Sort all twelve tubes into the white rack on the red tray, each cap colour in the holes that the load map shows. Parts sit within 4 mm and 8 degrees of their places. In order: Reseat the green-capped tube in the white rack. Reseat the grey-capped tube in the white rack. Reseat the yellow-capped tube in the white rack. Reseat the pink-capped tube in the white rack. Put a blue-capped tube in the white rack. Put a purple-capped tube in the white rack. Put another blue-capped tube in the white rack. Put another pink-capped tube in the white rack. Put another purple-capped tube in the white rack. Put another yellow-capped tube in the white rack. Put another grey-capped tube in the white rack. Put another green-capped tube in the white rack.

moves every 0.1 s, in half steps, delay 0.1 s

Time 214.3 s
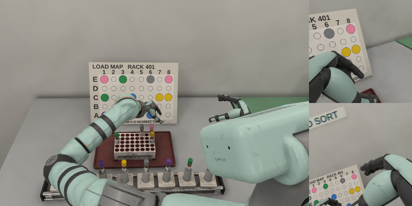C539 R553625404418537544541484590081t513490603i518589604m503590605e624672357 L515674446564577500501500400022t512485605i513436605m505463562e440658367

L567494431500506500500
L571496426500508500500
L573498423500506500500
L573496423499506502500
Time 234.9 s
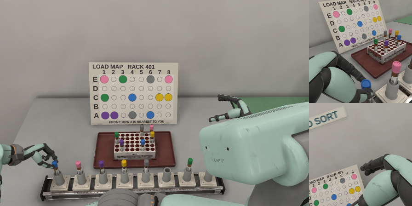C539 R553625404418537544541484590081t513490603i518589604m503590605e624672357 L423682393562577489483500401005t513474604i513450606m505463559e420656309

L504432500
L512440507500498500500m500500497
L523452517
L543466532500496500500
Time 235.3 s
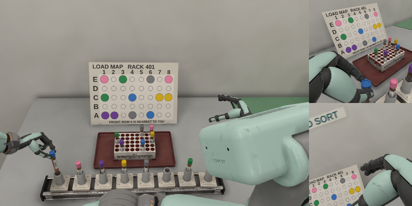C539 R553625404418537544541484590081t513490603i518589604m503590605e625672357 L424669394562578489483500401005t513474604i513450606m505463557e417649309

L563478547501492498500m500499498
L574486556501490498500
L579494560502490501500e502508540
L580496563502490501500
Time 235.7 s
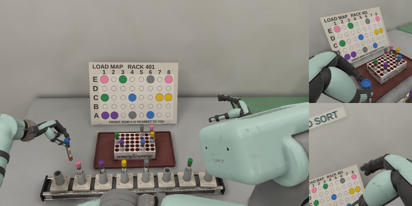C539 R553625404418537544541484590081t513490603i518589604m503590605e624672357 L436664404563577492488499401005t513474604i513450606m505462554e416647315

L580496563503488499500
L582496562501486498500
L582496562502486501500
L580496561502486501500
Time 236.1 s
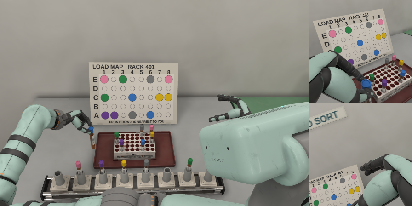C539 R553625404418537544541484590081t513490603i518589604m503590605e624672357 L453664419563577497496499400005t513474604i513450606m505462553e416646325

L580496561503486499500e513498565
L579498560503488499500
L573500558503488499500
L565508550502490501500
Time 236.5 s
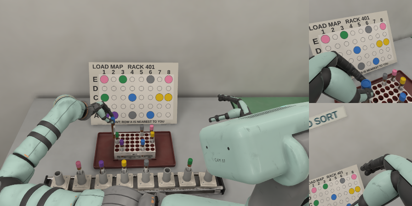C539 R553625404418537544541484590081t513490603i518589604m503590605e624672357 L470664433563578503505499400005t513474604i513450606m505462553e419644340

L556516542502492501500
L543530532503492499500
L534542523
L523552512500496500500
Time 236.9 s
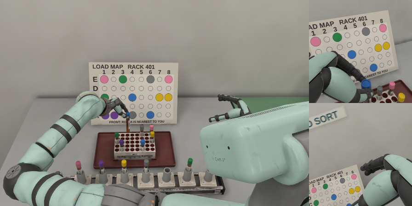C539 R553625404418537544541484590081t513490603i518589604m503590605e624672357 L482669443563577507512500401005t513474604i513450606m505462553e425648351

L511558505500496500500
L504548500
L503536497
L503518499
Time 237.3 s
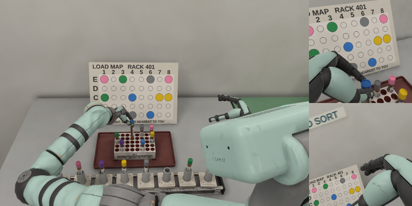C539 R553625404418537544541484590081t513490603i518589604m503590605e624672357 L485681445563577508514500401005t513474604i513450606m505462553e428656352

L501502498501498503500
L502496496
hold
hold
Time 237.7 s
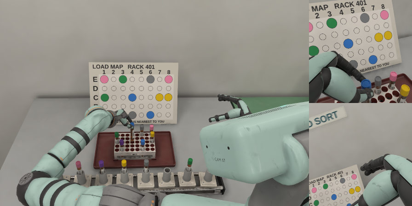C539 R553625404418537544541484590081t513490603i518589604m503590605e624672357 L485684445562578509515500401005t513474604i513450606m505462553e429657351

L501500498
L503504499
L503510497t502492498
L503512497
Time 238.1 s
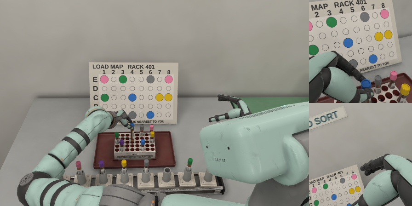C539 R553625404418537544541484590081t513490603i518589604m503590605e624672357 L485685445562578509515500401005t513474604i513450606m505462553e429658351

L502508496
hold
hold
hold
L503510499
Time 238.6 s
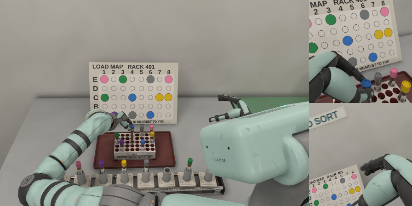C539 R553625404418537544541484590081t513490603i518589604m503590605e624672357 L485687445562578509515500401005t513474604i513450606m505462553e429659351

L503524499
L501528498
L502528496
L502522496e511522496
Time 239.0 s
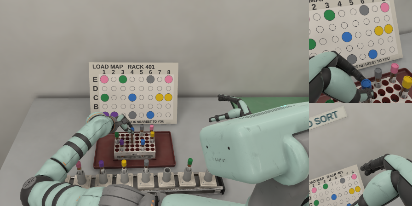C539 R553625404418537544541484590081t513490603i518589604m503590605e624672357 L485692445562578509515500401005t513474604i513450606m505462553e431661351

L501516498
hold
L502502496500500500500
hold
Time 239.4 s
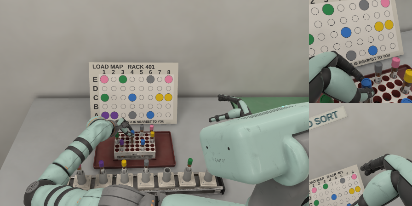C539 R553625404418537544541484590081t513490603i518589604m503590605e624672357 L485695445562578510515500401005t514474604i513450605m505462553e432664350

hold
L502500501
L503498503
L500498500
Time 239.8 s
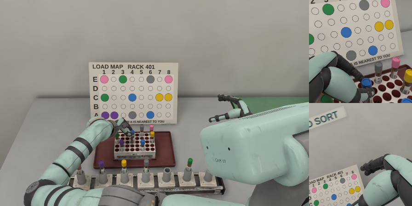C539 R553625404418537544541484590081t513490603i518589604m503590605e624672357 L485696446563577510515500401005t515474604i513450605m505462553e432664350

L495498496
L497498492
L501498487
L507498490t498492498
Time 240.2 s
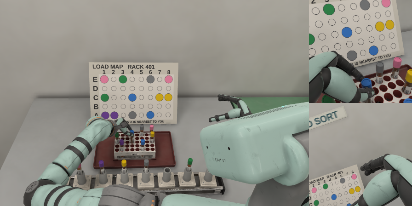C539 R553625404418537544541484590081t513490603i518589604m503590605e624672357 L485695445563577509515500401005t515474604i513450605m505462553e432664350

L511498494
L511496500
L507496505
L501496507t502492498
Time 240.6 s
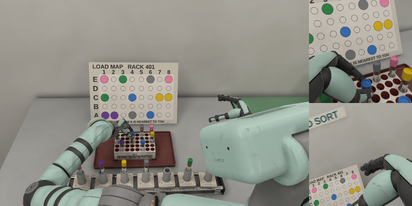C539 R553625404418537544541484590081t513490603i518589604m503590605e624672357 L486696445563577509515500401005t512474604i513450605m505462553e432664349

L496496505
L497496497
L499498493
L501498494
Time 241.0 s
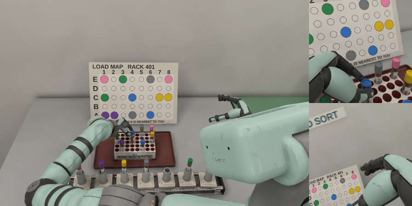C539 R553625404418537544541484590081t513490603i518589604m503590605e624672357 L485696446563577509515500401005t513474604i513450605m505462553e432664350

hold
L502498496
hold
hold
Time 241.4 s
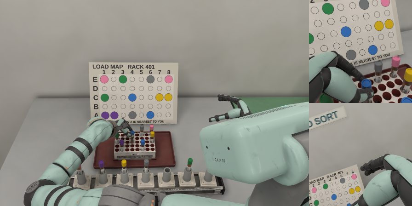C539 R553625404418537544541484590081t513490603i518589604m503590605e624672357 L485696445563577509515500401005t513474604i513450605m505462553e432664350

hold
L502498496t500496499i500504499
L502500496t499500500i500501500
L503500499t500501500i500499500
L503500499t500502500i500499500
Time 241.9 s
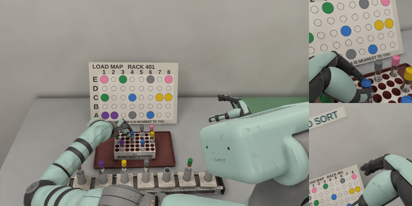C539 R553625404418537544541484590081t513490603i518589604m503590605e624672357 L485697445563577509515500401007t513475605i513449606m505462553e432665349

Lt501502500i500498500
L502492496t501503500i500497500
L502472496t500508500i500490500m500501503
L500448496t500509500i500489500m500500504
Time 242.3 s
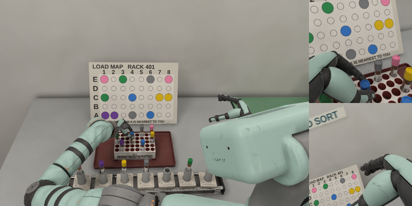C539 R553625404418537544541484590081t513490603i518589604m503590605e624672357 L485696445563577509515500401011t513478605i513447606m505462554e432665350

L497434492500502500500t499506500m500501506
L494428489500506500500m500501506
L485432480500508500500
L478442471500508500500
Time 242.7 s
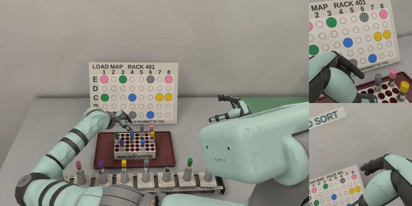C539 R553625404418537544541484590081t513490603i518589604m503590605e624672357 L484682443563578508512500401022t513485605i513437606m505464560e428657350

L471456461500508500500m500500501
L463468454500508500500
L455480443500510500500e474478445
L449490437500512500500e478490436
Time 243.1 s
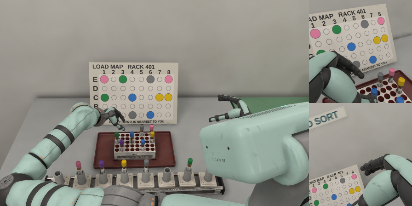C539 R553625404418537544541484590081t513490603i518589604m503590605e624672357 L476674435563578504507500400022t513485605i513437606m505464562e421648343

L441496429500514500500
L437498423498516499500
L435498419498516499500
L435498419498514499500
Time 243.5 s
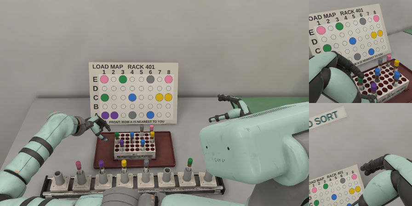C539 R553625404418537544541484590081t513490603i518589604m503590605e624672357 L463674419563578498496500400022t513485605i513437606m505464562e417646327

L434500421500514500500
L436502422500514500500
L442508427498512499500
L450516439497508501500
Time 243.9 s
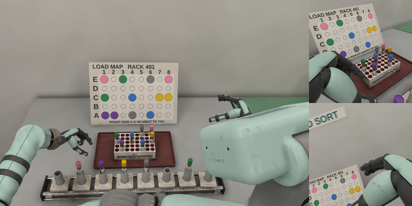C539 R553625404418537544541484590081t513490603i518589604m503590605e625672357 L449674402563577492487501401022t513485605i513437606m505464562e417648311

L467522460497506501500
L484524478
L494516489
hold
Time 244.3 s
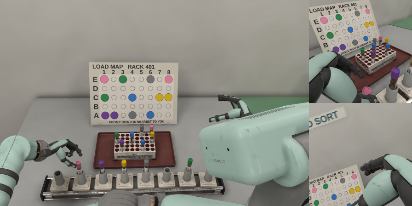C539 R553625404418537544541484590081t513490603i518589604m503590605e625672357 L442679395563577489483500401022t513485605i513437606m505464562e418650305

hold
hold
L503512499t500494500i500506500
L503526499
L502518501i500507500
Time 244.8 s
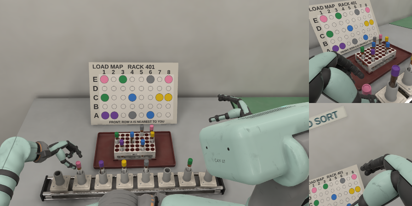C539 R553625404418537544541484590081t513490603i518589604m503590605e624672357 L442681395562577489483500401021t513484605i513438606m505464562e418651304

L501504498t500495500i500507500
Lt500495500i500507500
Lt500495500i500507500
Lt500495500i501507500
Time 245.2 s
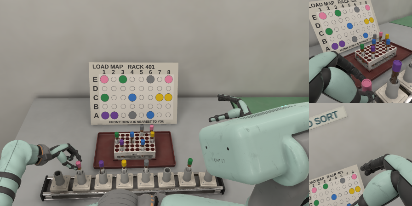C539 R553625404418537544541484590081t513490603i518589604m503590605e624672357 L442684395562577489483500401010t513477605i513447606m506464562e419653305

Lt500495500i501507500
Lt500497499i501505498
Lt500493497i501509496m500500498
Lt501491497m500500497
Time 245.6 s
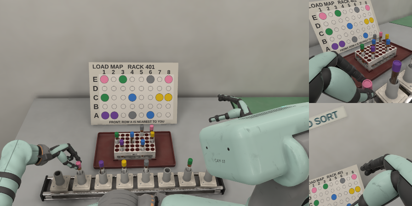C539 R553625404418537544541484590081t513490603i518589604m503590605e624672357 L442683395562577489483500401005t513475605i514451607m506464562e419653305

Lt501489497i501509497
L503492499t501490498m500500497
L503474499
L502452496
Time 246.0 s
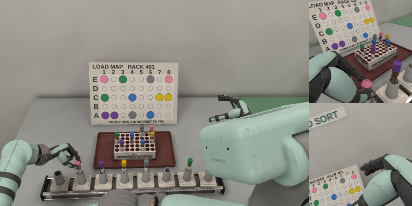C539 R553625404418537544541484590081t513490603i518589604m503590605e624672357 L442683395562577489483500401005t513475604i513451606m506464559e419653305

L502436496m500500497
L504428500
L510440513
L518454534501498498500m500500498
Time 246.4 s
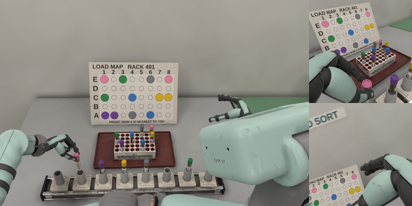C539 R553625404418537544541484590081t513490603i518589604m503590605e624672357 L442671395562578489483500401005t513475605i513451606m506463556e417646305

L528468560501494498500
L537482581500492500500
L543490593502490501500
L546494596502488501500
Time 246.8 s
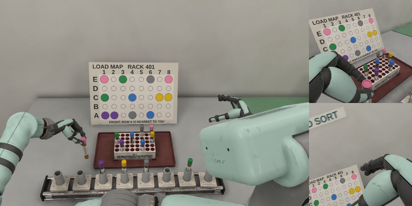C539 R553625404418537544541484590081t513490603i518589604m503590605e624672357 L448664408563577491486499401005t513475605i513451606m506463554e415640316

L546496596502488501500e510490587
L546496596502488501500e518498590
L546498596502486501500e525508589
L544500595502486501500
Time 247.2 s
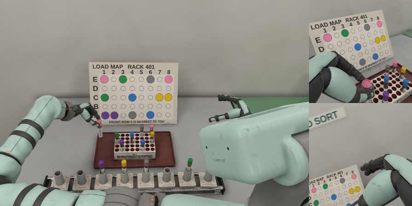C539 R553625404418537544541484590081t513490603i518589604m503590605e624672357 L458664430563577495494499400005t513475605i513451606m506463554e417637336

L542506588504488500500
L538514578504492502500
L530526557502494501500
L522538534502494501500
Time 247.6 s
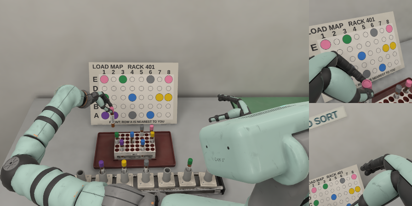C539 R553625404418537544541484590081t513490603i518589604m503590605e624672357 L466666449563577500501499400005t513475605i513451606m506463554e424642354

L512554514
L506564502
L503556499
L501540498
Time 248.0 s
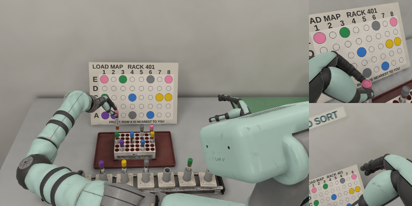C539 R553625404418537544541484590081t513490603i518589604m503590605e624672357 L469678455563577502504500400005t513475605i513451606m506463554e429649358

L502522496
hold
L503496497
hold
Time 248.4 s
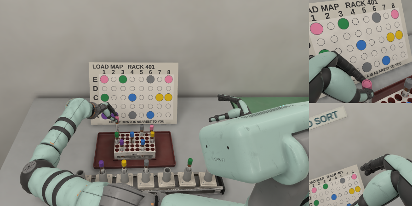C539 R553625404418537544541484590081t513490603i518589604m503590605e624672357 L469684455563577502504500400005t513475605i513451606m506463554e430652357

hold
L501500498498500499500
L502504501496500500500
L502510501
L501512498
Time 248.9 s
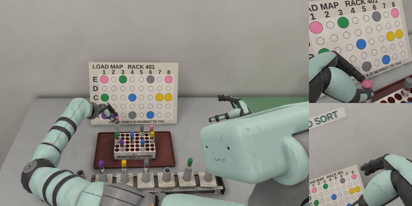C539 R553625404418537544541484590081t513490603i518589604m503590605e624672357 L469685455563577501504498400005t513475605i513451606m506463554e431652358

L502506496
hold
hold
L501510498
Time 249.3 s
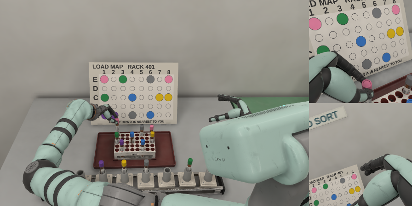C539 R553625404418537544541484590081t513490603i518589604m503590605e624672357 L468687455563577501504498400005t513475605i513451606m506463554e431653358

L501524498
L501528498
L503528497
L503522497
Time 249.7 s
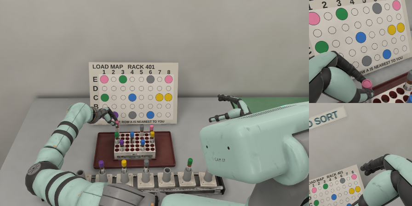C539 R553625404418537544541484590081t513490603i518589604m503590605e624672357 L468692455563577501504498400005t513475605i513451606m506463554e432656358

L502516496
L502506496
hold
hold
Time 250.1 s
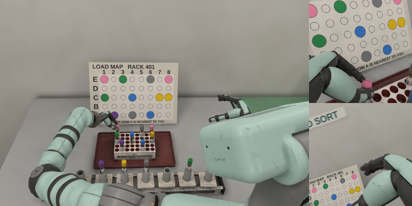C539 R553625404418537544541484590081t513490603i518589604m503590605e624672357 L468696455563577501504498400005t513475605i513451606m506463554e433658358

L501498498t501495499i501505499
L501500498t500499500i500501500
L503500499t500501500i500499500
Lt500502500i500499500
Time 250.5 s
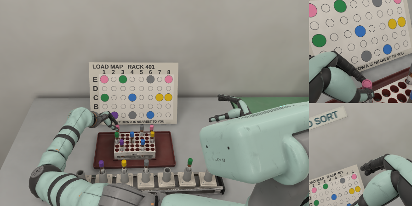C539 R553625404418537544541484590081t513490603i518589604m503590605e624672357 L468697455563578501504498400006t513475605i513450606m506463554e434658358

L502498496t500502500i500498500
L502492496t500503500i500497500
L502470496t500507499i499490499m500500502
L502446496t500510499i499487499m500502503
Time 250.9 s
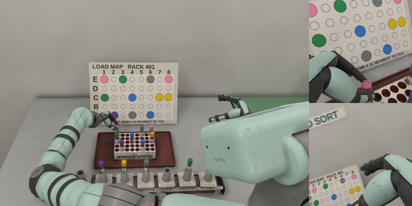C539 R553625404418537544541484590081t513490603i518589604m503590605e624672357 L468696455563577501504498400010t513478605i513448606m506463554e434658358

L500432489500502500500t500507499i500490499m500500506
L500426480500506500500t500503500m500500505
L498432469502506501500m500499505
L499442458502506501500
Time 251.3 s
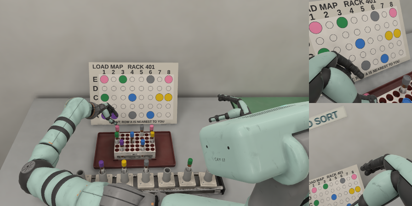C539 R553625404418537544541484590081t513490603i518589604m503590605e624672357 L468682452563578500502498400023t513486604i513437605m506464560e429652357

L495458446500506500500
L494470434500508500500
L493482421501510498500
L492492407501512498500
